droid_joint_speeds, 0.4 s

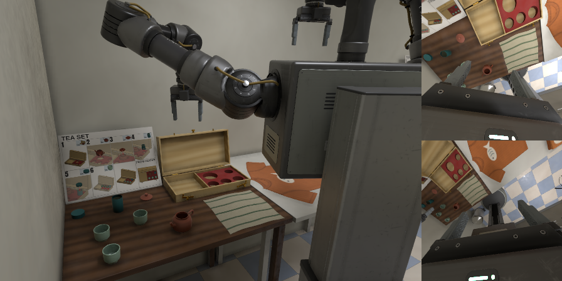R joints 167 -5 -147 82 -24 83 -171, 452 -66 673, 0 0 -100, 0 -100 0, 110. L joints 147 59 -136 128 -74 21 139, 410 399 388, 9 -4 -100, -23 -97 2, 88. Torso joints 819. Base. Camera -597 385 619, 95 -7 -31, -7 -100 2

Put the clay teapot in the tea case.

[0.00, 0.00, -0.01, 0.00, 0.00, 0.00, 0.00, 0.00, -0.45, 0.52, 0.06, 0.48, 0.02, -0.71, -0.23, 0.20, -0.002, 0.000, 0.000, 0.000]
